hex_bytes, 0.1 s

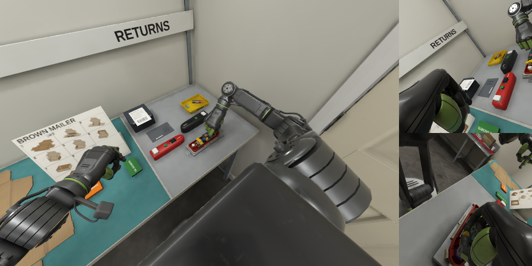R 72 556 429, -5 100 -7, -63 -9 -77, 1, tips 18 34 106, 18 57 108, 7 44 67, -10 41 60, -21 41 54. L -251 413 215, 6 88 48, -8 48 -87, 0, tips 21 -44 80, 17 -47 124, 6 -44 74, -10 -40 66, -22 -38 60. Base. Head -39 52. Camera 593, 0 78 62, 100 0 0

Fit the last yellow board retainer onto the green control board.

80080180D800800800FFF800800800800800800800800800800800800800800800800800800800800800FFF800800800800800800800800800800800800800800800800800800800800
